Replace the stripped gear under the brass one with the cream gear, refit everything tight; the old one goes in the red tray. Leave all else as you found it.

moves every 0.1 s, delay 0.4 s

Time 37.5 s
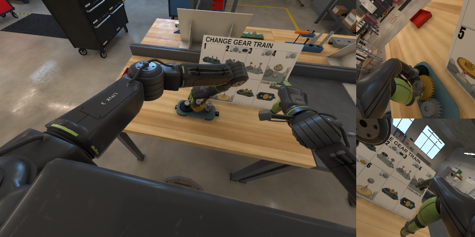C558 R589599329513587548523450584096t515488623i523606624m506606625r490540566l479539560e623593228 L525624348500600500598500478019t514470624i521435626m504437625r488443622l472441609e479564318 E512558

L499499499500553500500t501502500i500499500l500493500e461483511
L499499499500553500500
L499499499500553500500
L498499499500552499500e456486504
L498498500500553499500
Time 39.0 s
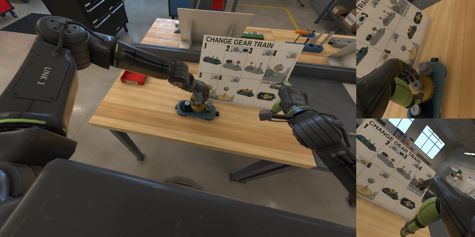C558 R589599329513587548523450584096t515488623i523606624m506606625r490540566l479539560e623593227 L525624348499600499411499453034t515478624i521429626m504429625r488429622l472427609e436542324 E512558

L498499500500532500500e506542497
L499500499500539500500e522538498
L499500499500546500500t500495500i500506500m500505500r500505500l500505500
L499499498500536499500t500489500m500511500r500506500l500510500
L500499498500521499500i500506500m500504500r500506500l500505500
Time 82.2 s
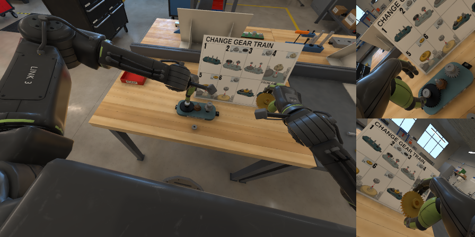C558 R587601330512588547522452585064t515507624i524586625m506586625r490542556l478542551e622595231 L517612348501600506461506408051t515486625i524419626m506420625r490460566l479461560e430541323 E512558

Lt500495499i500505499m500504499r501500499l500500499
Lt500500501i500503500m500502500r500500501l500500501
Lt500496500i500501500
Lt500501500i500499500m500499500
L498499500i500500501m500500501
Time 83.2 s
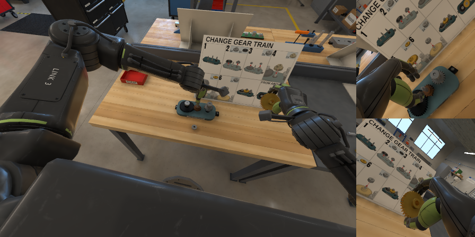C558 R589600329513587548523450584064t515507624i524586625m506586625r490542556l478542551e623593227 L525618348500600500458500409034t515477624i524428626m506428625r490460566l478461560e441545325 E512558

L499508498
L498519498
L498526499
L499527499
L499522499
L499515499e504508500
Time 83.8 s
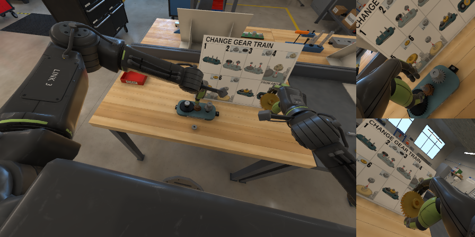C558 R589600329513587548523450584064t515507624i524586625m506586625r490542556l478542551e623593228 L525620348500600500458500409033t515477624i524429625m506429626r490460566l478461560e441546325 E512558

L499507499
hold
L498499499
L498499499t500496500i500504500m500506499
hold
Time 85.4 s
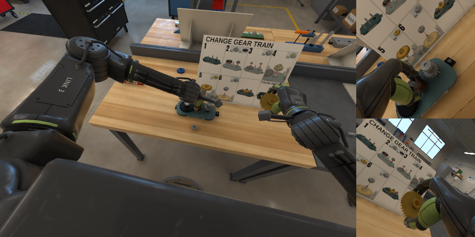C558 R589600329513587548523450584064t515507624i524586625m506586625r490542556l478542551e623594227 L525632348500600500458500409022t515470624i524435626m506431625r490460566l478461560e443554325 E512558

L499499500500500500500t502485495
Lr500500497l500500498
Lr500499497l500500498
Ri500488500m500489499
Lr500499498l500499498
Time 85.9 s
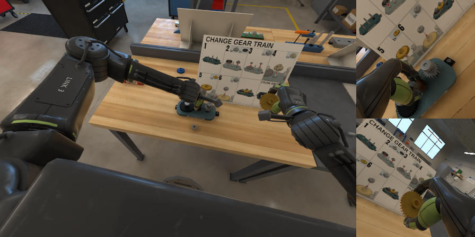C558 R589600329513587548523450584064t516507624i522586625m507586625r490543556l478542551e623594228 L525632348500600500457500410018t515469624i524436626m506436624r490460562l479461556e443554325 E512558

hold
L498498499r500499498
L498492499
L499484499i498512496l500499499
L499474499r499499499
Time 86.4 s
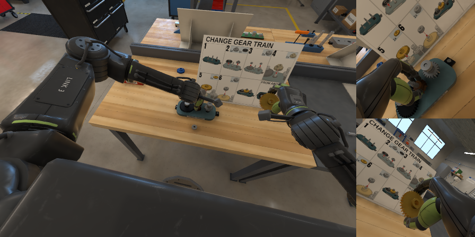C558 R589600329513587548523450584064t516507624i522586625m507586625r490543556l478542551e623594228 L525632348500600500457500410018t515469624i524436626m506436624r490459558l479460553e443554325 E512558

L499468499
L498468499e497479499
L499473499e498481499
L499484499
hold
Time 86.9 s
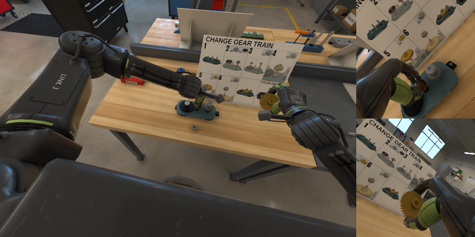C558 R589600329513587548523450584064t516507624i523586625m507586626r490543556l478542551e623594227 L525625348500600500458500409018t515469624i524436626m506436624r490458556l478459551e441550325 E512558

hold
hold
Rt500525497i500488499m499488498 L487491503501499500500
L475484507503497499500t504485495r500499500
L468484509507493498500
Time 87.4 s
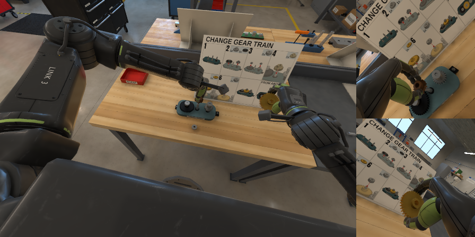C558 R589600329513587548523450584064t516507624i523586625m507586626r490543556l478542551e623593228 L525616348500600500457500410018t514469624i524436626m506436624r490458556l478459551e440543325 E512558

L467488508511489498500e477495495
L471493507513487497500t501485495m500505498
L476496506513486497500
L478499505513486498500
L478499505513486498500
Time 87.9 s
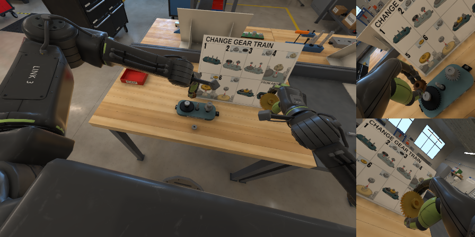C558 R589600329513587548523450584064t515507624i523586625m507586626r490543556l478542551e623593227 L516611351501600505462505408018t515469624i524436626m506436624r490457556l478459551e432541323 E512558

Rt502526498m499488498 L476499506513486497500
L473500510513487498500e496509499
Re500499499 L465503518511488498500t503485495e488506497
L459505526509490498500e478506493
L456507532506494499500e470504489
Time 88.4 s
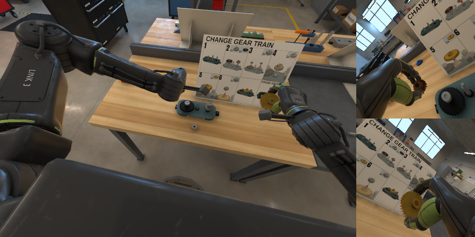C558 R589600329513587548523450584064t515507624i523586625m507586626r490543556l478542551e623593228 L502609356501595532490532406018t514469624i524436626m507436624r490457556l478459551e427544322 E512558

Re500501500 L456511534e470503487
L457508536501499500500e470500486
L458507536e475500487
L459510536e479504488
L459508536e483503490
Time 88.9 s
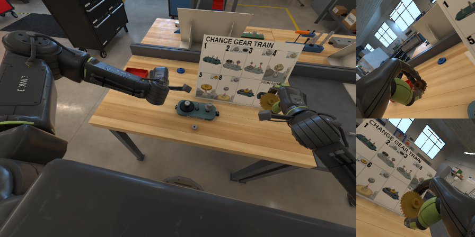C558 R589600329513587548523450584064t515506625i523585625m507586626r490543556l478542551e623593228 L485611367497589546506546411018t515469624i524436626m507436624r490457556l478459551e417548319 E512558

L458509536t504484495e486503491
L458508536e490503494
Rt503526497i500489500m498489498 L459509535e495504497
L461507534
L468506528
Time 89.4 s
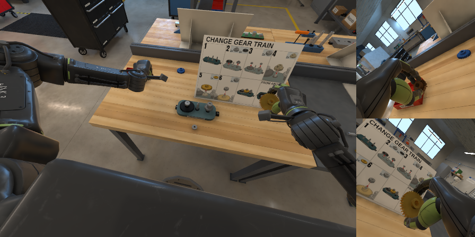C558 R589600329513587548523450584064t515506625i523585625m507586626r490543556l478542551e623594227 L460618389497589546507547412018t515469624i524436626m507436624r490457556l478459551e405549312 E512558

L477504520
L488501511
hold
hold
Rt500525497m501489498
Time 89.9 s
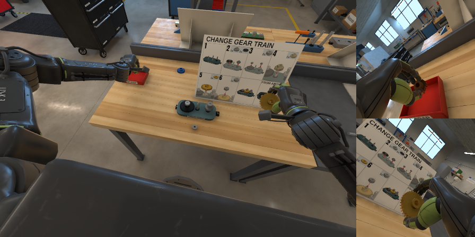C558 R589600329513587548523450584064t516507625i523586626m505585625r490543556l478542551e623593227 L441622405497589546507546412018t516469624i524436626m507437624r490457556l478459551e402551310 E512558

hold
hold
L501499499
hold
hold
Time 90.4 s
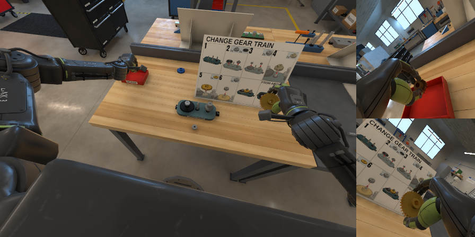C558 R589600329513587548523450584064t516507625i524586626m505585625r490543556l478542551e623593227 L438622408497588547507547412018t516469624i524436626m507437624r490457556l478459551e402552310 E512558

hold
L498506499
L497515501501501501500
L497521501e508514505
L497522500e508513504
L498518499
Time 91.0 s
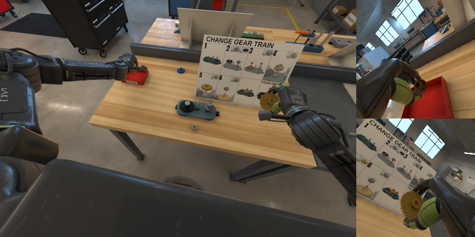C558 R589600329513587548523450584064t516507625i524586626m506586625r490543556l478542551e623593227 L438623408497588547507547412018t516469624i524436626m507437624r490457556l478459551e403552310 E512558

Rt499525497i499488499 L500512499
L500505499
hold
L500498499t501484495i499510497
hold
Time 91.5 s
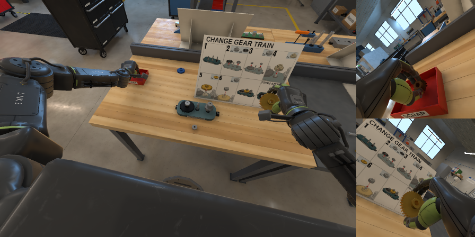C558 R589600329513587548523450584064t516507625i524586626m506586625r490543556l478542551e623593227 L437634408496588547506547412017t516469624i524437626m507437624r490457556l478459551e405559311 E512558

L500499499t501488497i499507498m499503499
Rt502526497 Lt501496499i499502499m500501499
Lt501501500i499499500m500499500
Lt501503500i499497500m501497500
L500496499t500505500i500495500m500495500
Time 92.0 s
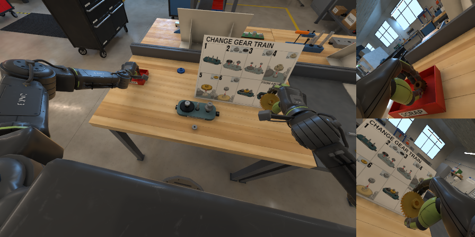C558 R589600329513587548523450584064t514507624i524585625m506586625r490543556l478542551e623593227 L437635409496588547506547412017t516469624i525437626m507437624r490457556l478459551e406560311 E512558

L500484499t499511500i500488499m500489500r500502503l500500503
L500471499t499509500i500491499m500493501r500503504l500501503
Rt503526497 L505461499499502500500i500495500m500496501r500502507l501502506
L513460499497505500500t500501500i500501500m500500501
L526472501495510501500r500500504l500500503
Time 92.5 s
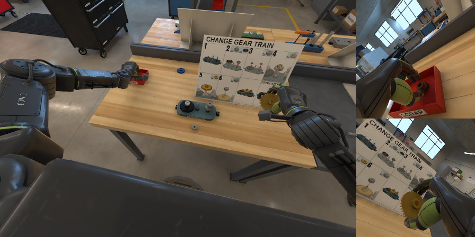C558 R589600329513587548523450584064t514507624i524586625m506586625r490543556l478542551e623593227 L437634408496588547506547412026t516473624i524432626m507432624r490457556l478459551e406560311 E512558

L539487503493514502500t500499500i500501500r500500503l500500503
L546495504491516503500t500494500i500502500m500502500l500500501e525489515
L546496503491516503500t500500501i500499500m500501500l501501501e525495514
L544496502492516502500t500496500i500503500m500503500l501500500e527495514
L540498501493515501500t500501500i500501500m500501500l501500501e531491514
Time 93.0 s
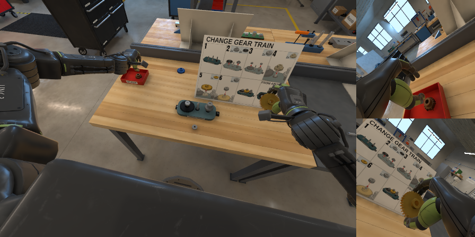C558 R589600329513587548523450584064t515507625i524586625m506585625r490543556l478542551e624593228 L446618409500590543496543410039t515480624i524426625m507426625r490460564l478460558e404549311 E512558

L535496502494513501500e534487513
L530497502495511502500e531491510
L526497502495509501500e524502508
L525497501495509501500e516513505
L525498500495509501500
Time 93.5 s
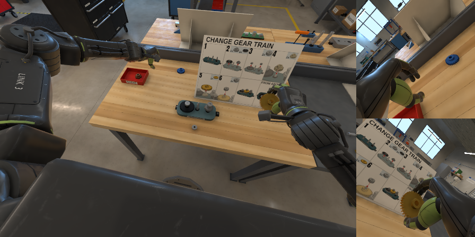C558 R589600329513587548523450584064t515507625i524586625m506585625r490543556l478542551e623594227 L469617411507596527468528409033t515477624i524428625m507429625r490460566l479461559e417545318 E512558

L523499499496509501500
L514499499498506501500
hold
hold
L498499498500500499500
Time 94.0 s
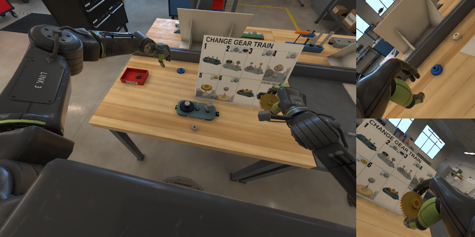C558 R589601329513587548523450584064t515507625i524586625m506585625r490543556l478542551e623594227 L484616412508598517452519414035t515478624i524428625m507429625r490460566l479461560e429547322 E512558

hold
hold
hold
hold
L499498498
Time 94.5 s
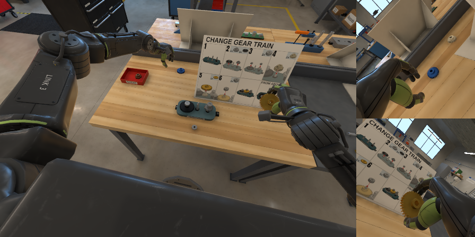C558 R589600329513587548523450584064t515507625i524586625m506585625r490543556l478542551e623593227 L486616412509598515449518416035t515478624i524428625m507429625r490460566l479461560e431550323 E512558

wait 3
R499498499 L498498498
Ri498488499m501489498 B500500499
R498498500 L497499497 B500501498
R497498500500499500500 L496499496500499500500 B501501496
R497498500 L493499497 B501502495
R497498501500499500500 L493499497500499500500 B501502494
R496498502501498500500 L492499495500498500500 B502503493
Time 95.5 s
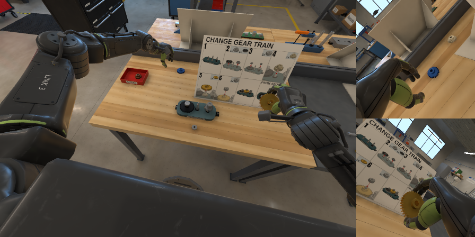C558 R589601329513587548523450584064t515507625i524586625m506585625r490543556l478542551e623594227 L485616412509598515449518416035t515478624i524428625m507429625r490460566l479461560e431550323 E512558

R495498501 L491498495 B502503492
R496498502500498500500 L490498495500498500500 B502503490
R495498502500498500500 L488499494500498500500 B502503489
R495498502500498500500 L488498493500498500500 B503504488
R494498503500497500500 L487499493500497500500e493491497 B503505488
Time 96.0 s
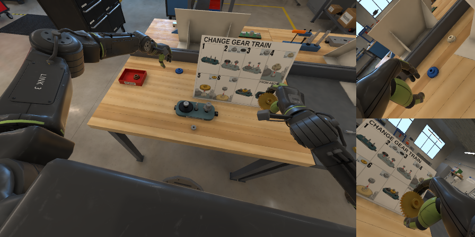C558 R588600330511587549521450584064t515507625i523585625m507585625r490543556l478542551e623594228 L483616411508598515451518415035t515478624i524428625m507429625r490460566l479461560e428548322 E512558

R493497503500497500500 L486499493500497500500e494489497 B503505487
R492498503500497500500 L485499492500497500500 B503505485
R492498503500497500500 L484499490500497500500 B504506484
R492497503500496500500 L484498490500497500500 B504506483
R491498504500496500500 L482499490500496500500 B504506483
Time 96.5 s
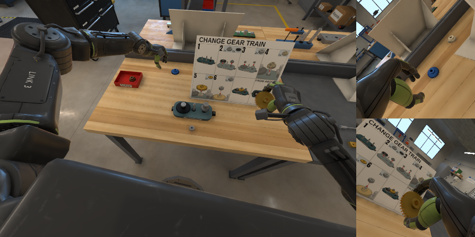C558 R585601332510587549518450585064t515507625i523585625m507585625r490543556l478542551e622595230 L477616409508598516455518413035t515478624i524428625m507429625r490460566l479461560e423544321 E512558

R491499504501496500500 L482500489500496500500 B504506482
R492498504501496500500 L482498488500496500500e488492493 B505507480
R491497504500496500500 L481499487499496500500e487493492 B505507479
R490498504500496500500 L481499487500496500500e484496491 B505507479
R489498504500496500500 L480500486500496500500 B505507479
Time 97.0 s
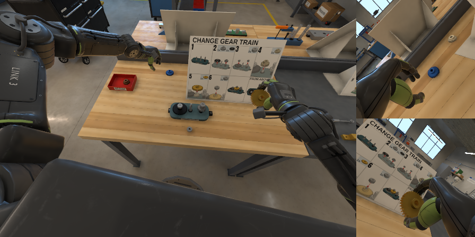C558 R581600334506587549512451586064t515507625i523585625m507585625r490543556l478542551e621595233 L468616404507598516460518410035t515478624i524428625m507429625r490460566l479461560e418539318 E512558

R490498504500496500500 L480499485500496500500 B505508478
R489498504500496500500 L480499485500496500500 B505508478
R488498504501495500500 L479499485500495500500 B505508477
R488498504501495500500 L479500484500495500500 B505508476
R489498503500495500500 L480499483500495500500 B506509476
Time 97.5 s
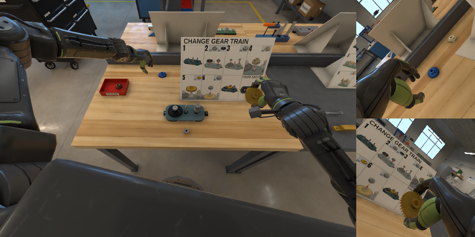C558 R577601337503587550507450586064t515507625i523585625m507585625r490543556l478542551e620596235 L459616399506598517466518408035t515478624i524428625m507429625r490460566l479461560e409536314 E512558

R489498503500495500500 L479499483499495500500 B506509476
R488498504500495500500 L479499483499496500500 B506509475
R488498503500495500500 L479499482500495500500 B506508475
R488497503500495500500 L480498482500495500500e484503483 B506508475
R488498503500495500500 L481499481500495500500e485502483 B505509475
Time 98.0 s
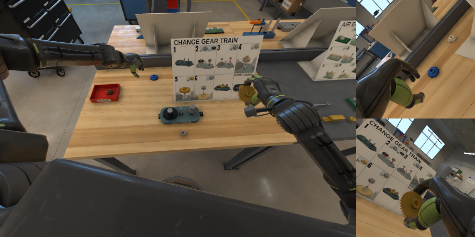C558 R570601340498587550498450587064t515506625i523585625m507585625r490543556l478542551e619598240 L447616390504598518476518405035t515478624i524428625m507429625r490460566l479461560e397539304 E512558

R488499502500495500500i500489500m498489498 L481499480500495500500e485504482 B505509474
R488497502501495500500 L480499480500495500500e484505479 B506509475
R488499502500495500500 L481500479500495500500e486506480 B506509475
R488499502500495500500 L482499480500495501500 B506509475
R488497502500495500500 L482498480500495500500 B506508475
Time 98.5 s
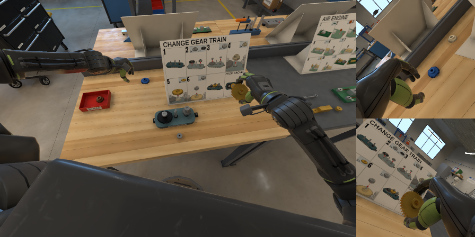C558 R563601342494587549490451586064t515506625i523585625m507585625r490543556l478542551e617598244 L436616381503598517484518403035t515478624i524428625m507429625r490460566l479461560e387541294 E512558

R488499501500495501500 L483499479500495500500 B506508475
R489498501501495501500 L484499479499495500500 B506509476
R489498500501495500500 L484498479500496500500 B505509476
R488497500500495500500 L484499479500496500500 B505508476
R488498500500496500500 L485499479500495500500 B505508477
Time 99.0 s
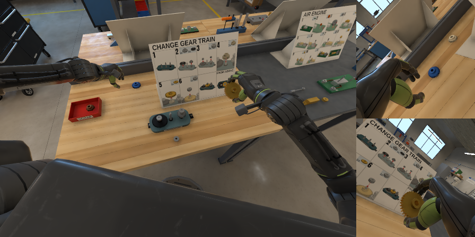C558 R556600344490587548482451585064t516507625i524586626m505585625r490543556l478542551e616598248 L426616371501598518494518402035t515478624i524428625m507429625r490460566l479461560e379544282 E512558

R490498500500496500500 L487498480500495500500 B506508478
R490499500500496500500 L487499481500496501500 B505508478
R490498500500496500500 L488499480499496501500 B505507478
R490498499500496500500 L489499480500496500500 B505507479
R490497498500496500500 L489499480500496500500 B505507480
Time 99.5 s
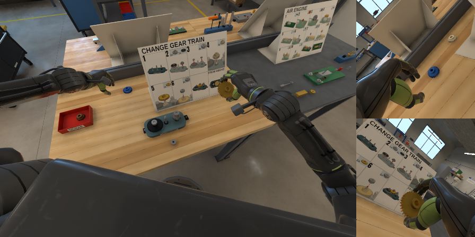C558 R550600345485587548475450583064t516507625i524586626m505585625r490543556l478542551e614599252 L418616360500598518502518402035t515478624i524428625m507429625r490460566l479461560e374550268 E512558

R491498499500496500500 L490499481500496500500e498513476 B504507481
R491498499500496500500t500525497i499488499m501489498 L490499482500496500500e499513477 B504506482
R492499499500496501500 L491499483500496500500e500511480 B504506482
R493499499501497501500 L492499484500497500500 B504506483
R493498499501497500500 L493498484500497500500 B504506484
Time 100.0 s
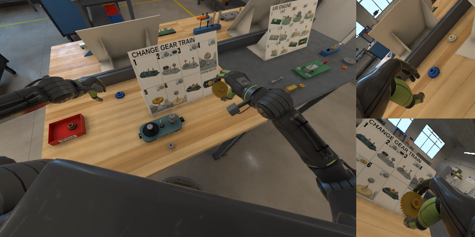C558 R544600345482587546468450581064t516507625i524586626m505585625r490543556l478542551e612599255 L411616350498598518510518402035t515478624i524428625m507429625r490460566l479461560e371556255 E512558

R492497498500497500500 L493499485500497500500 B503505486
R494498498500497500500 L494499486500497500500 B503505487
R495498497500497500500e501496503 L495499486 B503505487
R495498498e500497504 L495498488500498500500 B503504488
R496498499500498500500 L495499490500498500500 B502503489
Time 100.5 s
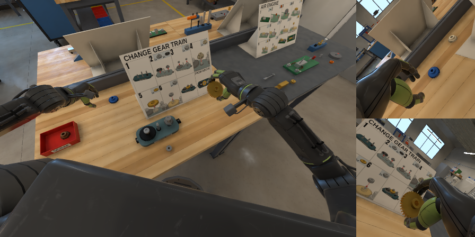C558 R539600346478587545463450578064t515506624i524586625m506585625r490543556l478542551e611599257 L406616341497598518516518403035t515478624i524428625m507429625r490460566l479461560e372562244 E512558

R496499499500498500500 L497499490500498500500 B502503491
R497498498 L498498490500498500500e503505491 B502503492
R497498498500499500500 L497498492e503506492 B502503493
R498498498500498500500 L498499494500499500500 B501502494
R498498498 L498499494 B501502495
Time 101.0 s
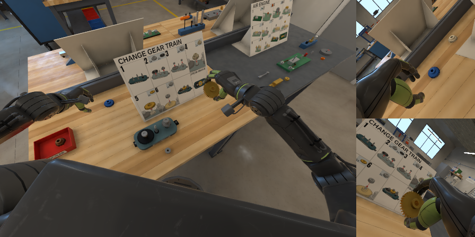C558 R535600345477587544460450577064t515507624i524586625m506585625r490543556l478542551e611598259 L403616336496598517520518404035t515478624i524428625m507429625r490460566l479461560e373564236 E512558

B501501497
R500498498 L500498497 B501501498
Rt502526497
L501499498
hold
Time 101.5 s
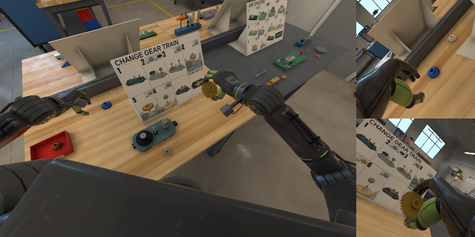C558 R533600345475587543457450576064t515506624i524586625m506585625r490543556l478542551e611597260 L401616331496598517523518404035t515478624i524428625m507429625r490460566l479461560e374566231 E512558

hold
hold
E505498
E526493
E558485
E590478
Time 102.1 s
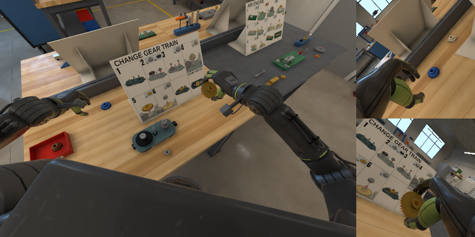C558 R533600345475587543457450576064t515507624i524586625m506585625r490543556l478542551e610598260 L401616331496598517523518404035t515478624i524428625m507429625r490460566l479461560e374566230 E512558

E612472
E616471
E602474
E572482
hold
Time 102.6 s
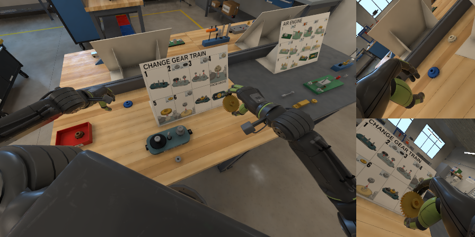C554 R561602333487587548478450584064t515507624i524586625m506585625r490543556l478542551e614599231 L429617352500598518498518402035t515478624i524428625m507429625r490460566l479461560e378568262 E527554

Rt503526497
hold
hold
hold
hold
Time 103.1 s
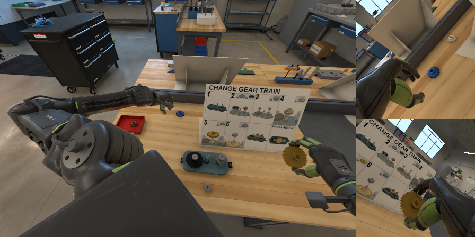C548 R599604297508587549515450585064t515507624i524586625m506585625r490543556l478542551e604601182 L488620370508598516457518412035t515478624i524428625m507429625r490460566l479461560e403570310 E551548

L500499499500501500500
L502499502500504501500
L505500506499509502500
L507501509498514502500
L509501511498517503500
L510502512498517503500
